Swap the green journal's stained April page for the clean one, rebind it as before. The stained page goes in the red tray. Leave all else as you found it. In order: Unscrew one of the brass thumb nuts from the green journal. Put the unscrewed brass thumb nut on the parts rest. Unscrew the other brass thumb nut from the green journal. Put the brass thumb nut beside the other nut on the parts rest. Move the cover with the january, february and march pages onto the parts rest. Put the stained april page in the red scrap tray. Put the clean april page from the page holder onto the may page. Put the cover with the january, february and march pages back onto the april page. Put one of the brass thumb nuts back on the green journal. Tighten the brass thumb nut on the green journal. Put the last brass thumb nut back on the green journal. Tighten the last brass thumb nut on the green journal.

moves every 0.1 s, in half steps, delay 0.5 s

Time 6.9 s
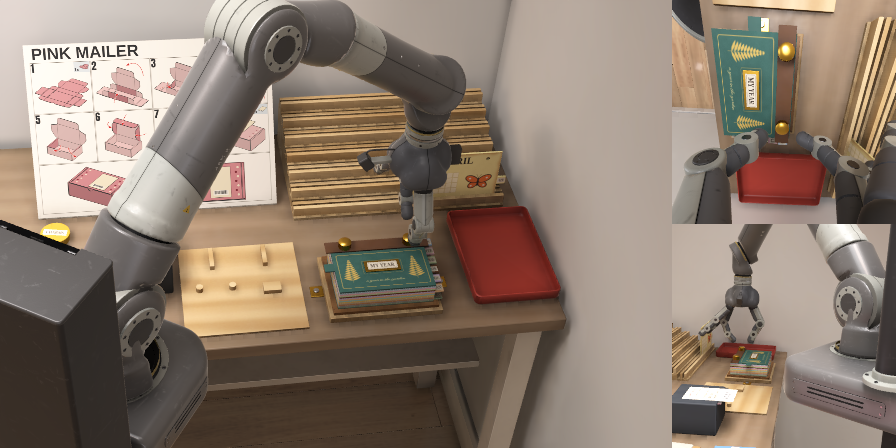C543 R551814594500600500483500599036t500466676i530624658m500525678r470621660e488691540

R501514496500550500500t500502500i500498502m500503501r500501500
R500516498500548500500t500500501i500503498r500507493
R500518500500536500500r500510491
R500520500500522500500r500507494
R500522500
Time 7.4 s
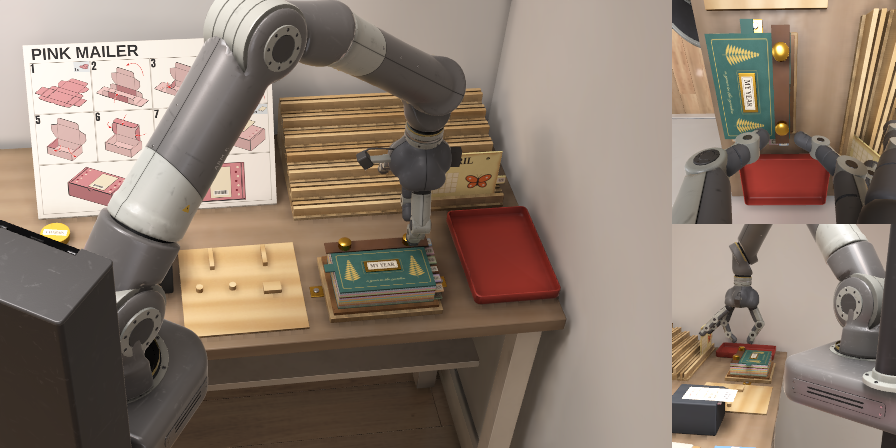C543 R551815593500600500498500600024t500471675i530622659m500519676r470617663e487692541

R500516500
hold
hold
R500502500t500505500m500495500
hold
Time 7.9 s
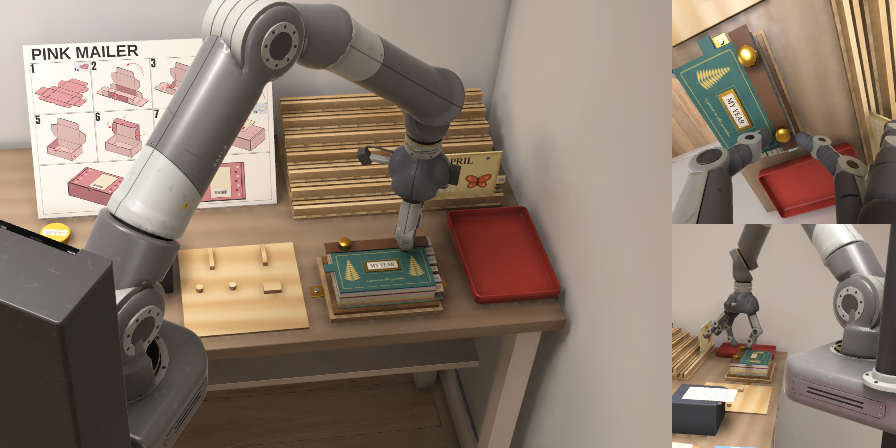C543 R551821593500600500527500596032t500471676i530625657m500526678r470625656e487695545

Rm500495500
Rt500505500m500495500
Rt500505500m500495500
Rt500505500m500495500
Rt500505500m500499500
Rt500505498m500491497r500499501
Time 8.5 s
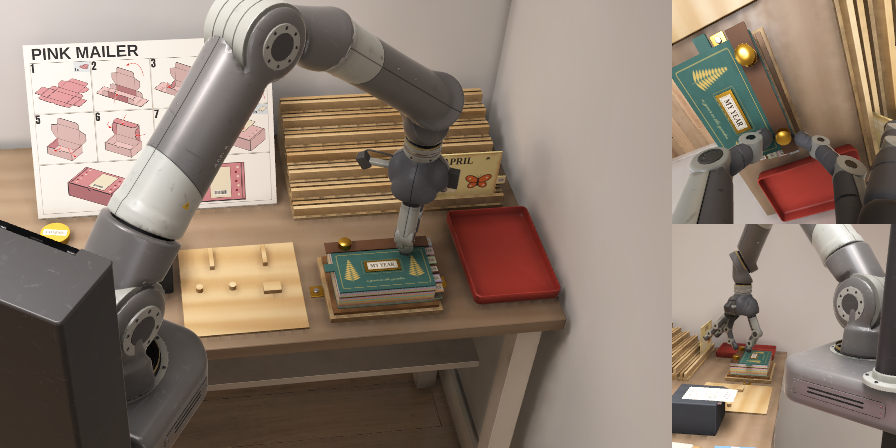C543 R551821593500600499527501596025t500474676i530625657m500523678r470625657e487695545

Rt500513495i500496503m500479491r500496504
Rt500520491i500493506m500468484r500492507
R500502500502492500500t500521490i500493506m500467483r500492507
R500502500502470500500t500521491i500492506r500492507
R500502502500452500500i500492506r500491507
R500502502500444500500i500492506r500492505
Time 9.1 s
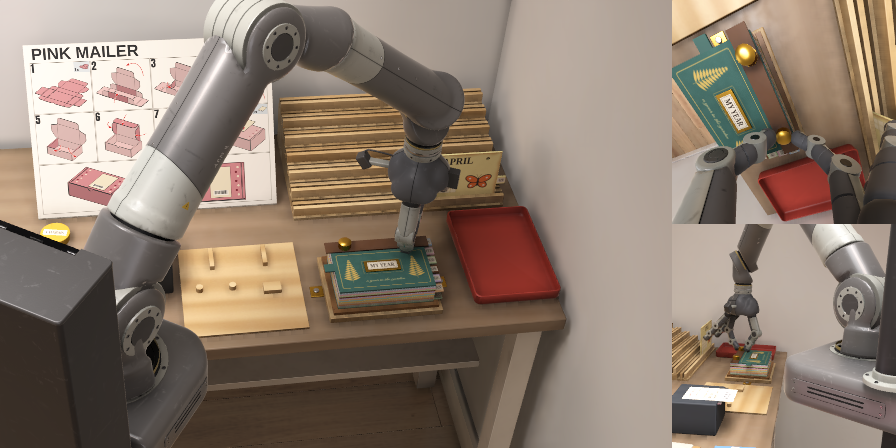C543 R551821593500600499527501596017t500478676i530624658m500518678r470624658e487695545

R500500502502442500500i500492505r500494504
R500500500502442500500i500492505r500496502
R500502500500442500500i500493504r500494504
R500502500500442498500i500493504r500494504
R500500500502450500500i500494503r500494503
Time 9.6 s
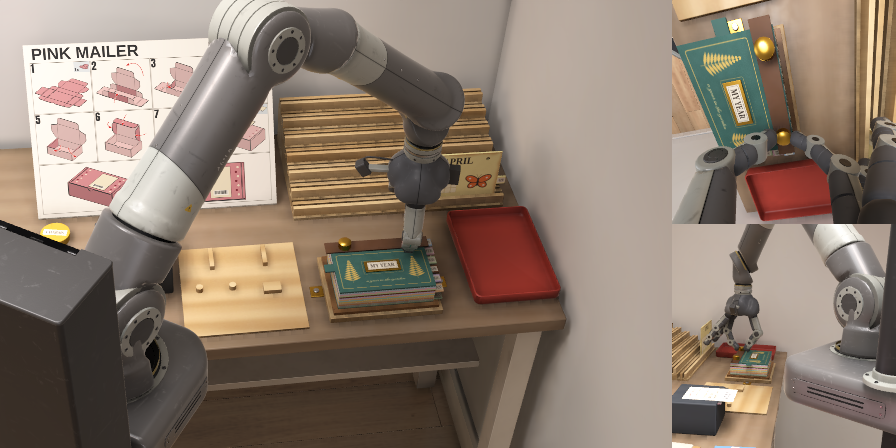C543 R551821593500600499497501600015t500479675i530612667m500517678r470611668e489695543

R500500500502472500500i500495503r500498501
hold
Ri500497501r500497501
Ri500499500r500497501
Rt500513495m500478490r500499500
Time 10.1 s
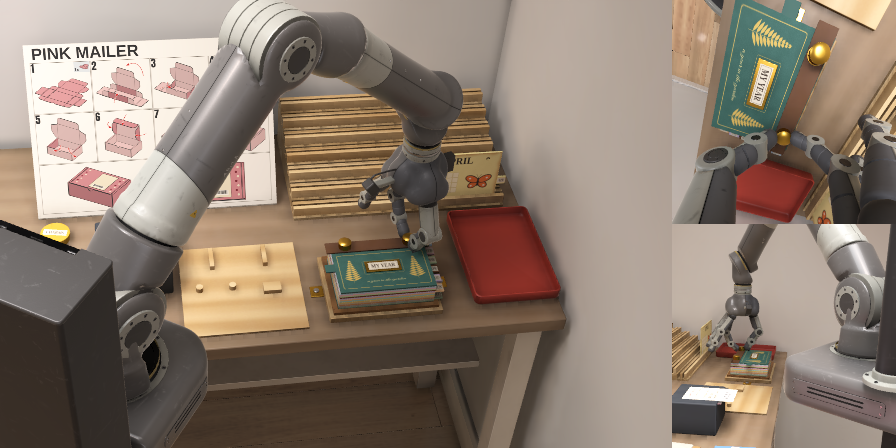C543 R551821593500600499446501584015t500479675i530601674m500518678r470603673e493694539

Rt500503499i500502500m500494498r500503499
Rt500499500m500501500
Rt500497500m500502500
Rt500496500i500499500m500503500
Rt500494500i500503498m500506499r500503498
Rt500492501i500514491m500507500r500512492
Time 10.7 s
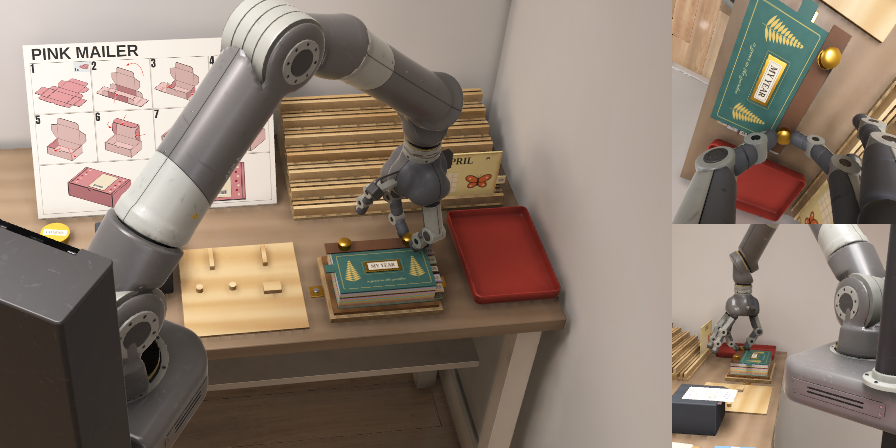C543 R551821593500600500444500583016t500479675i530599675m500518678r470601674e493694538

Rt500491501i500519488m500505500r500513491
Rt500492501i500518487r500514490
Rt500493501i500511491r500512491
R496500499500504500500r500509493
R484492496500514500500i500509492r500506495e483490504
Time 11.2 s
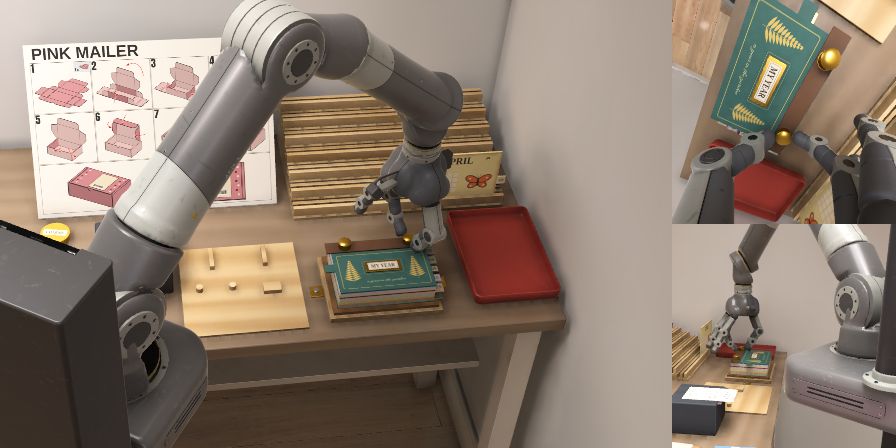C543 R551821593500600500443500582027t500474675i530603673m500525678r470606671e493694538

R464488494500532500500e467480503
R435488489500560500500t500504500e447470500
R411494486500582500500t500505500i500505496e432464501
R405500484500586500500e432466501
R419504485500576500500t500503500e442474501
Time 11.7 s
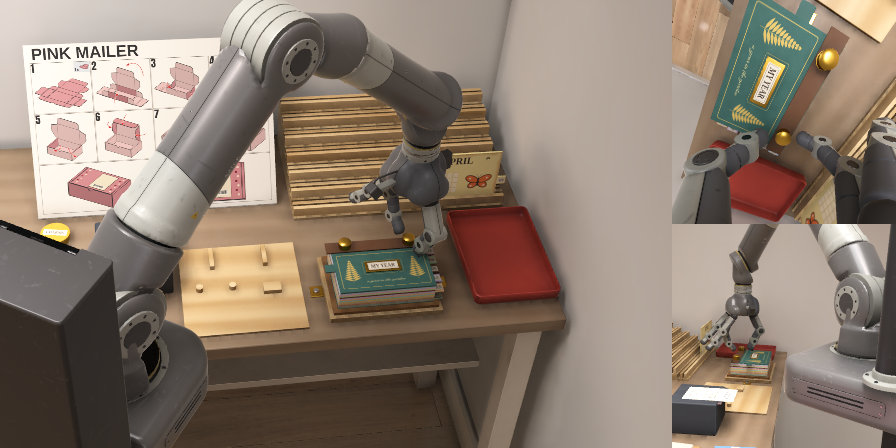C543 R550821593500600500447500585037t500466676i530617663m500527678r470623658e491693539

R447510490500552502500
R470512495500528502500
R488510497
R498502500500502500500
hold
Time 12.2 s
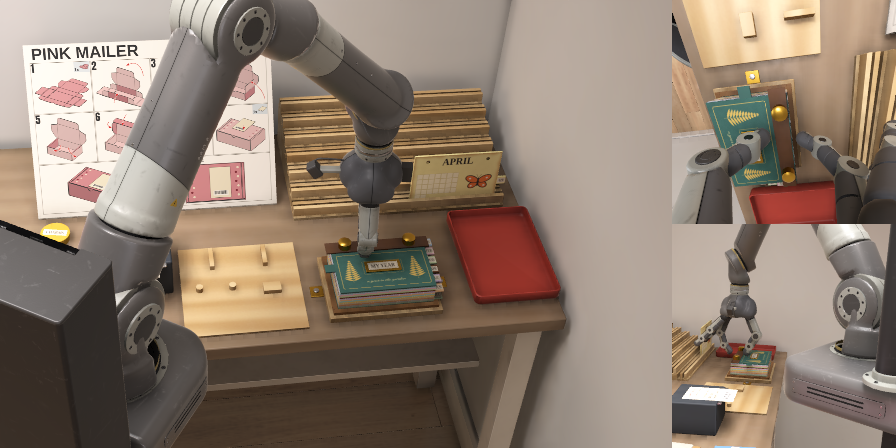C543 R528820589501600500514500599033t500470676i530625657m500527678r470624657e475684539

hold
Rt500505500m500495500
hold
Rm500495500
Rt500505500m500495500
Rt500505500m500495500
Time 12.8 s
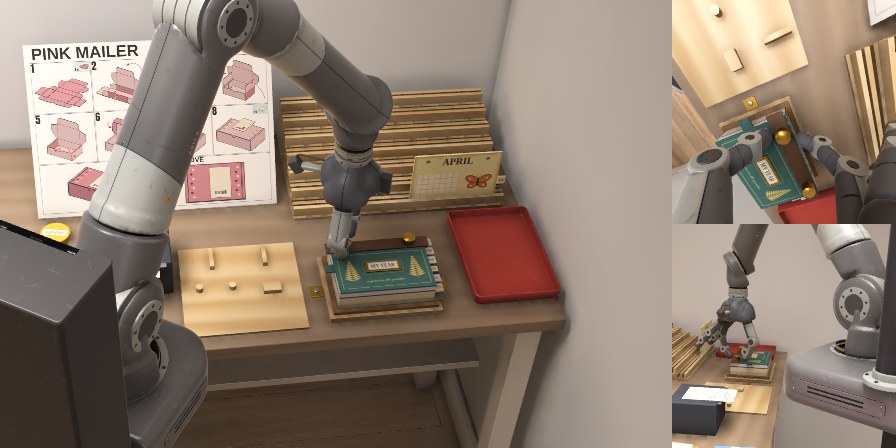C543 R524821588500600500527500596032t500471676i530625656m500527678r470624657e473684539

Rt500505500m500495500
Rt500501500m500498500
Rt500506498i500498502m500490496r500499501
R500504502t500514494i500494505m500478490r500496504
Rt500522491i500493506m500468484r500492507
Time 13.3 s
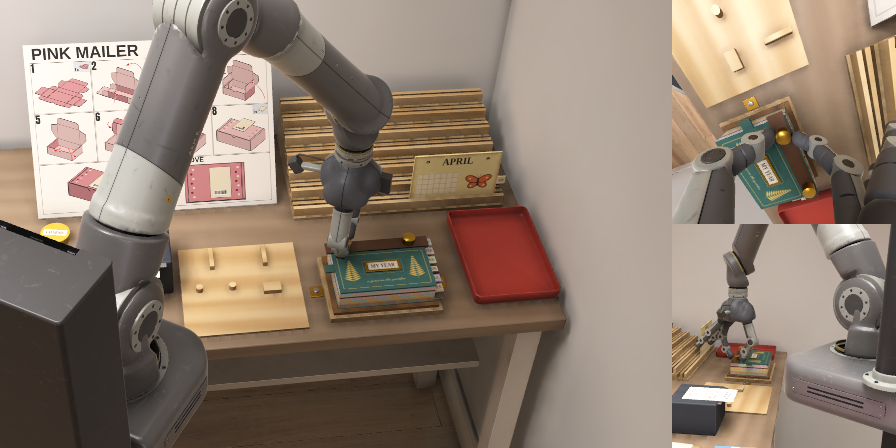C543 R524821588500600500527500596020t500476676i530625656m500520678r470624657e473684539

R500502500500492500500t500521491i500493506m500469484r500491507
R500502502500470500500t500521491i500492506m500469484r500492506
R500502502500452500500i500492506r500492506
R500502500502444500500i500492506r500492505
R500500502502442500500i500492505m500468484r500492505
R500500502502442500500t500520492i500492505r500494504
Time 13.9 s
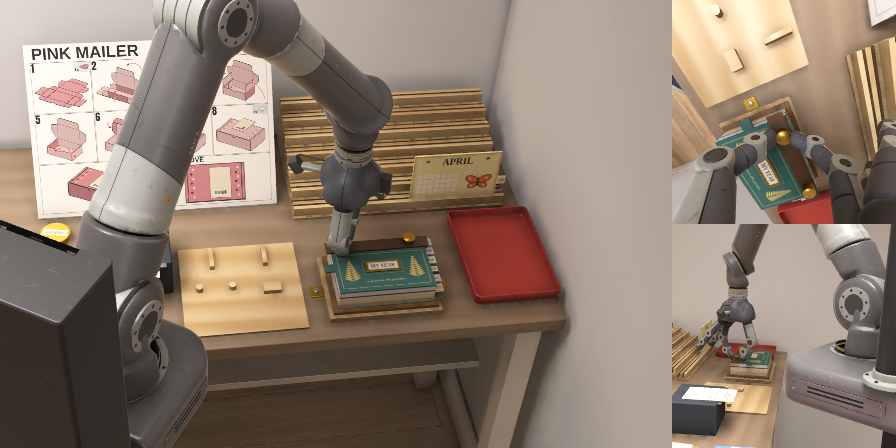C543 R524821588500600500525500597015t500479675i530619662m500517678r470618663e473684539

R500502502502442500500i500495503r500493504
R500502500500442500500i500495503
R500500500500450500500i500495502r500497502
R500500500502472500500i500496502r500497501
Ri500497501
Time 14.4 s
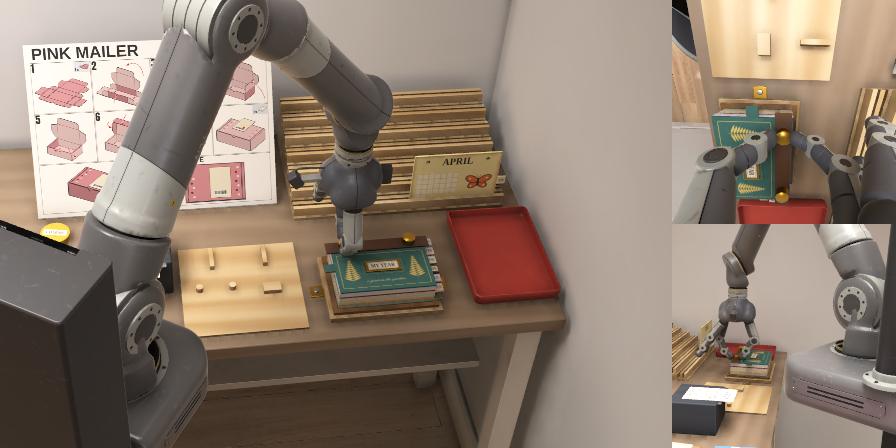C543 R524821588500600499475500597015t500479675i530606671m500517678r470606671e476683536

Ri500496502r500499500
Rr500497501
Rt500513495i500498501m500478491r500498501
Rt500503499i500501499m500495498r500499500
Rt500499500i500503499m500501500r500501500
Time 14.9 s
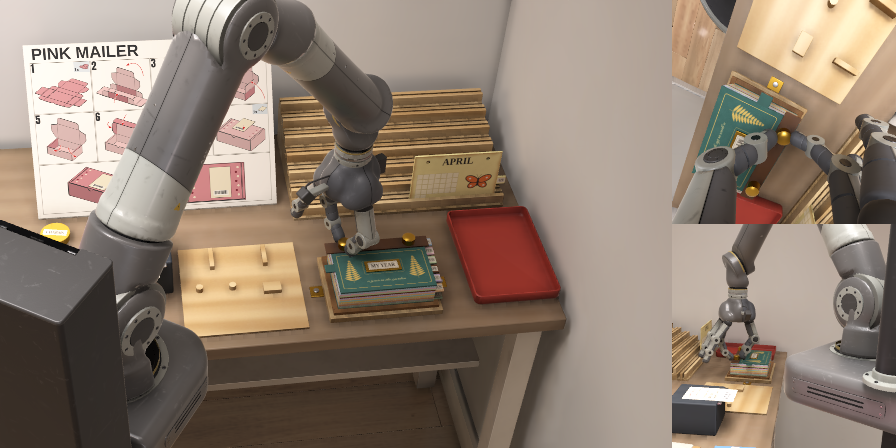C543 R524821588500600500443500582015t500479675i530600674m500517678r470599675e479683534

Rt500498500m500502500
Rt500497500m500503500
Rt500494500i500503498m500506500r500503498
Rt500492501i500512492m500507500r500514491
R500502500t500492501i500518488m500505500r500516490
Rt500492501i500516489r500516489
R500502500t500493501i500513490r500513490
R500498500t500494501i500508493r500510492
R500486498
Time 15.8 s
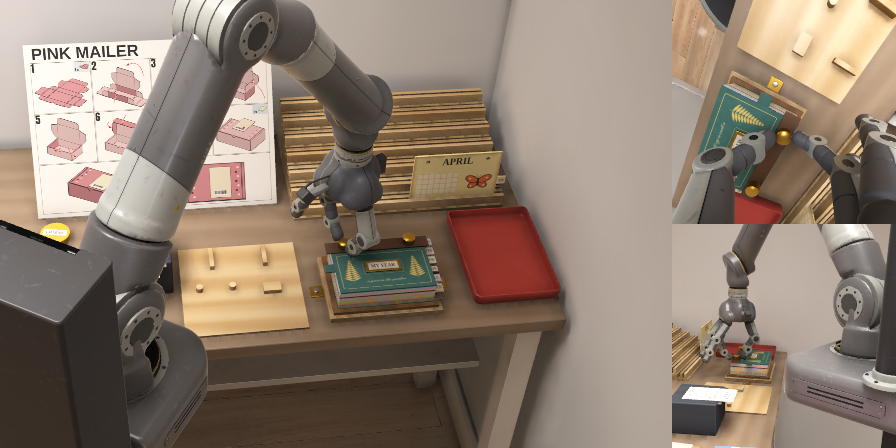C543 R524821588500600500443500582025t500475675i530601674m500523678r470600674e479683534

R500474498t500500501r500504497
R500468498t500504500i500502499
R502472500
R502484500
hold
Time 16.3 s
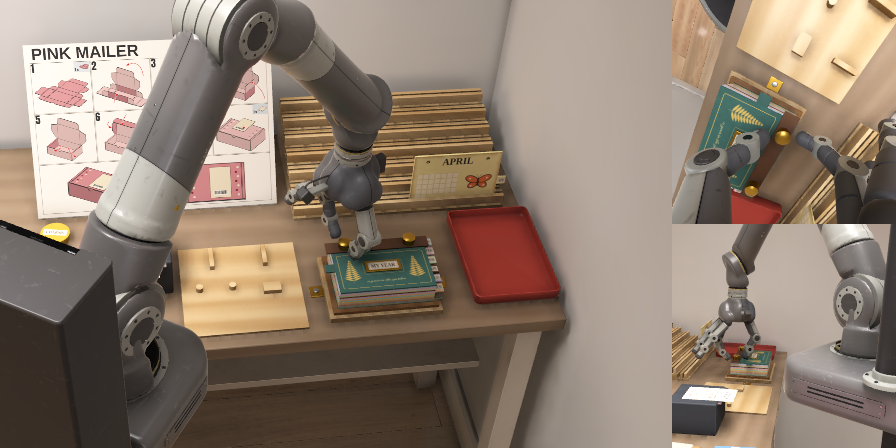C543 R524821589500600500443500582037t500467676i530622659m500527678r470622659e478683533

Rt500502500
hold
Rt500499500m500502500
Rt500488504i500493505m500513503r500494505
Rt500466506i500483512m500531505r500482513
